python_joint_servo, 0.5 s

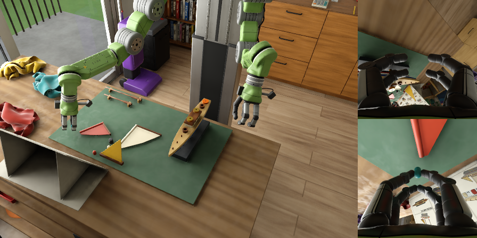R joints 13 48 -10 55 143 96 90, 677 -370 60, 18 -18 -97, 67 75 -1, 9, tips 18 -11 147, 18 14 147, -18 5 144, -18 -6 144. L joints 23 -32 62 96 55 -127 -123, 462 310 200, 43 0 -90, 78 50 37, 37, tips 19 27 131, 18 -26 131, -18 -26 131, -18 26 131. Torso joints 764. Base. Camera 1239 441 935, -65 -32 -69, -46 89 1
right.servo_j([0.227, 0.839, -0.182, 0.962, 2.498, 1.673, 1.573])
right.gripper.move(0.009)
right.move_thumb(0.018, -0.011, 0.147)
right.move_index(0.018, 0.014, 0.147)
right.move_middle(-0.018, 0.005, 0.144)
right.move_ring(-0.018, -0.006, 0.144)
left.servo_j([0.396, -0.562, 1.075, 1.681, 0.961, -2.220, -2.155])
left.gripper.move(0.037)
left.move_thumb(0.019, 0.027, 0.131)
left.move_index(0.018, -0.026, 0.131)
left.move_middle(-0.018, -0.026, 0.131)
left.move_ring(-0.018, 0.026, 0.131)
torso.move(0.764)
base.move(0.000, 0.000, 0.000)

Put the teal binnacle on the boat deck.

right.servo_j([0.079, 0.557, 0.003, 1.379, 2.178, 2.284, 0.739])
right.gripper.move(0.000)
right.move_thumb(0.018, 0.002, 0.141)
right.move_index(0.018, -0.007, 0.138)
right.move_middle(-0.018, -0.006, 0.138)
right.move_ring(-0.018, 0.004, 0.139)
left.servo_j([0.396, -0.561, 1.074, 1.680, 0.961, -2.219, -2.154])
left.move_middle(-0.018, -0.025, 0.130)
